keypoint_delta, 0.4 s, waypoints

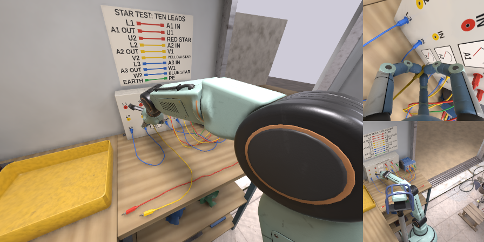R -152 315 534, -28 71 64, 65 -35 67, 8, tips 0 -13 133, 8 4 132, -12 7 133. Base. Head -24 30. Camera 1307, 0 51 86, 100 0 0

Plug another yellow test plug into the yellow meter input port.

R457507523504496505494501495t500503498i499499500m504495496 B500500500 E500500
